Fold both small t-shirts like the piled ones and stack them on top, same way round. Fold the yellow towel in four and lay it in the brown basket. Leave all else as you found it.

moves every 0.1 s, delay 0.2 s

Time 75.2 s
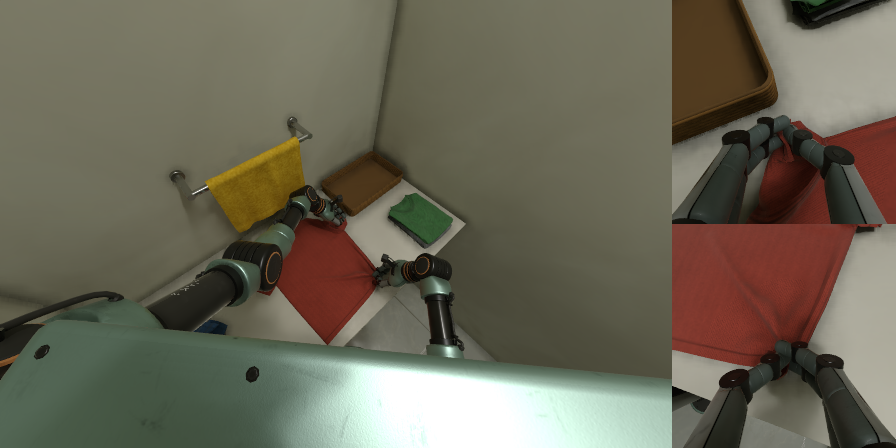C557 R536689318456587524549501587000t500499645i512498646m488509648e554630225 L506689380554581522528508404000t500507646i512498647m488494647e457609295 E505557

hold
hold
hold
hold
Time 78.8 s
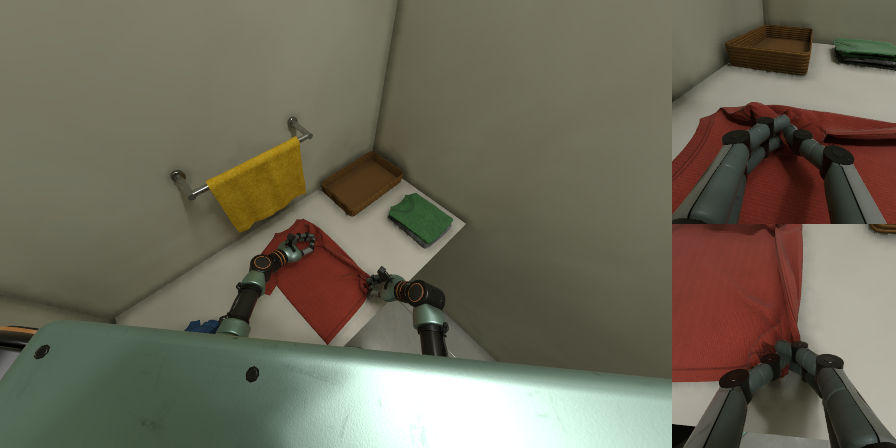C557 R530690313457580542567497574000t500499645i512498646m488509648e546627211 L476689356557544569577500436000t500507647i512498647m488494648e436631243 E505557

R501497500512491492500 L499498498501499500500
R501497499513491491500 L499498498
R501497499513490491500 L499499497
R501497500512490491500
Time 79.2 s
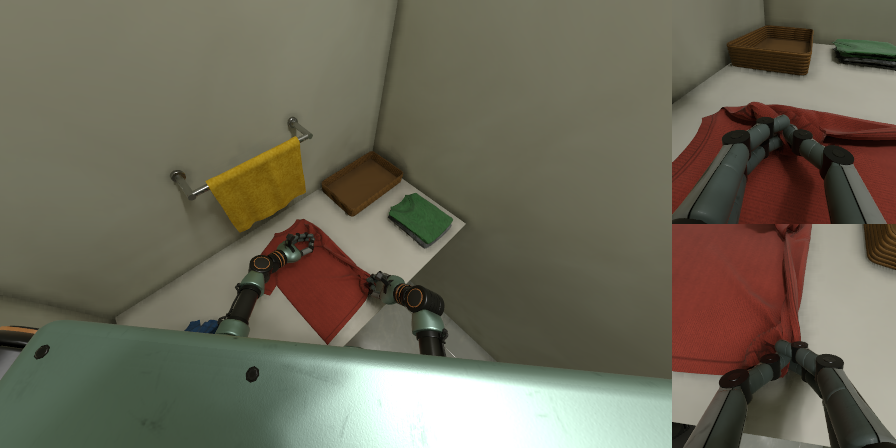C557 R531690313460577550557478579000t500499645i512498646m488509648e545626208 L475689356557543570577500437000t500507647i512498647m488494648e436631243 E505557

R501498500512490492500 L499499498
R501498500513491492500 L499499498
R502498500512491491500 L499499498
R501497499512491491500 L499499498501500499500
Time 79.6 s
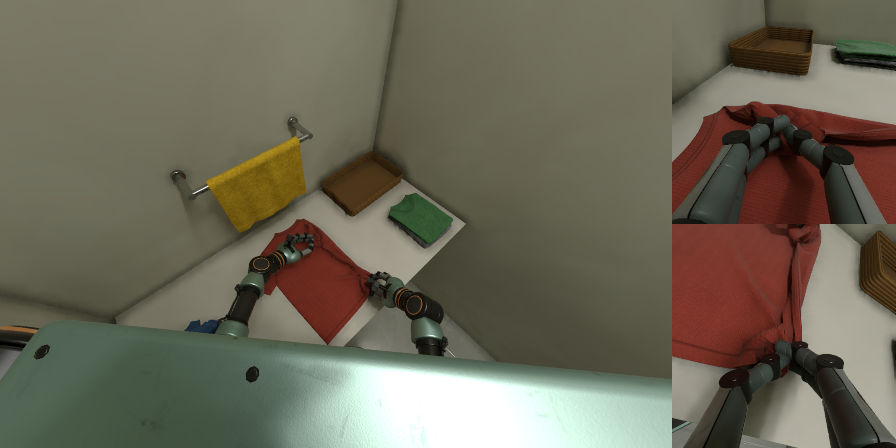C557 R531689314462573557541458581000t500499645i512498646m488509648e544625205 L475689355557543570578500437000t500507647i512498647m488494648e436631242 E505557

R501497499512491491500 L498499498
R501498499513491491500
R501498499513491491500 L499499498
R501499499512491491500 L499499498
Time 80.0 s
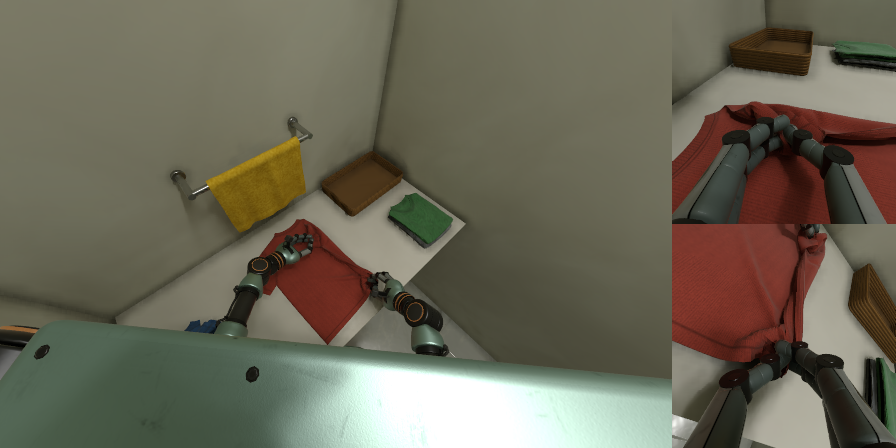C557 R532688314463567565524440576000t500499645i512498646m488509648e544624202 L474689355557542570578500437000t500507647i512498647m488494648e435631242 E505557

R501498499512491490500 L499499498500499500500
R500498499512491490500 L499499498
R500499498512492490500 L499499497501499499500
R500499498512492490500 L498499497
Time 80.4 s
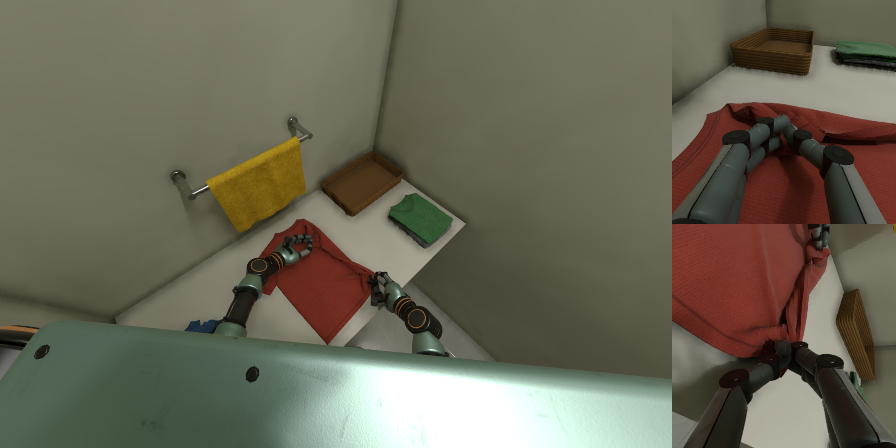C557 R532687314463560571505425566000t500499645i512499646m488509648e545623200 L474689354557542571578500437000t500507647i512498648m488494647e435631241 E505557

R499499497512492490500 L498500498
R499499498512492489500 L498500498
R499499498511491489500 L498500498501499500500
R499499498511491488500 L498499497
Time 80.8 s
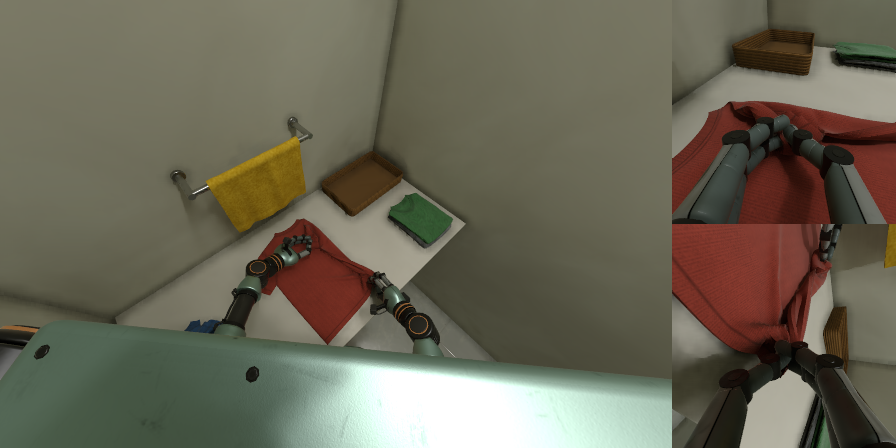C557 R532687314463553576487416553000t500499645i512499646m488509648e545622198 L473689354557541571578500438000t500507647i512498648m488494647e434630241 E505557

R499499497510491488500 L498499497
R498500496509491488500 L498500497501499499500
R498500496509491487500 L497500497
R498501496508492487500 L497500497
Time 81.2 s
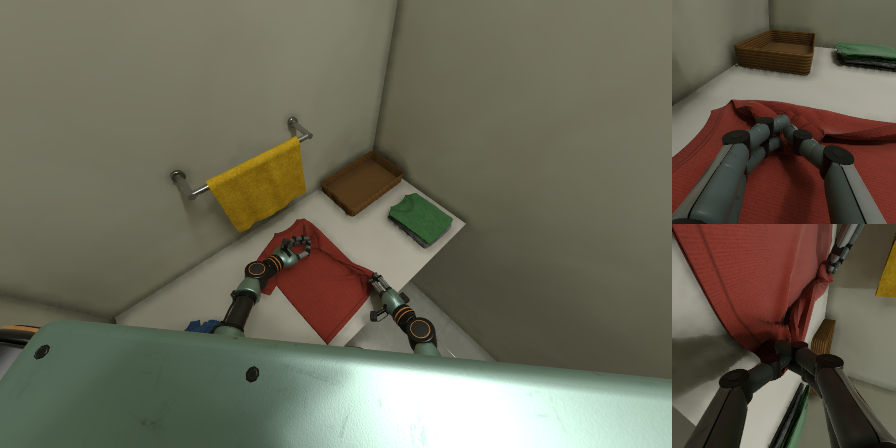C557 R531687313462549579467413537000t500499645i512499646m488509648e546622197 L472689353556540572579500439000t500507647i512498648m488494647e434630240 E505557

R498500496507493490500 L498500497
R498500497505495493500 L499500498501499500500
hold
L500499499500500500500
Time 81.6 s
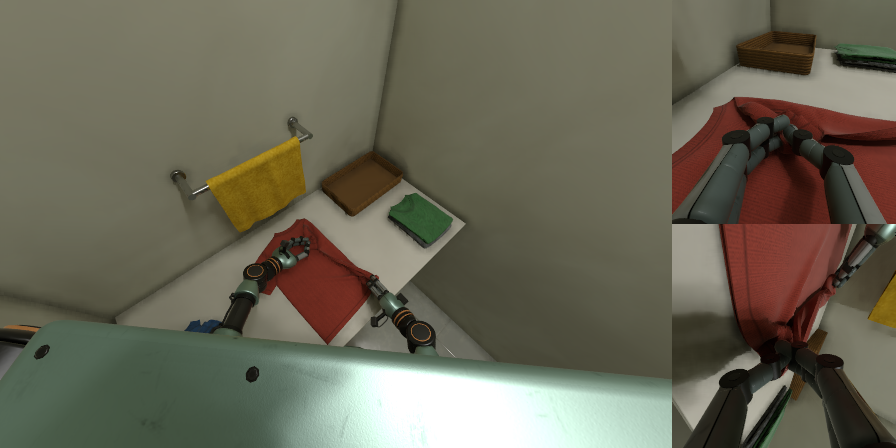C557 R530687312461546580449417524000t500499645i512499646m488509648e546621196 L471690352556539573579500439000t500507647i512498648m488494647e433630239 E505557

R501499500500500500500
hold
Lt500483491
hold
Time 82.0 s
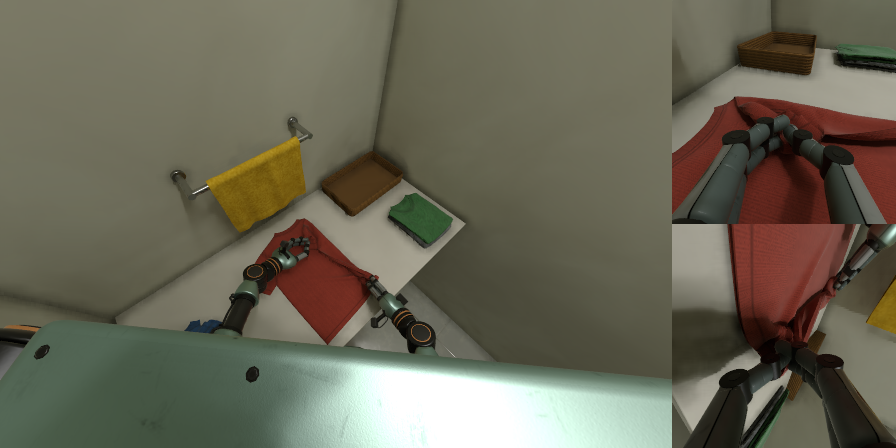C557 R530687312461546580448418522000t500499645i512499646m488509648e546621196 L471690352556539573580500440000t500507647i512498648m488494647e433630238 E505557

hold
hold
hold
hold
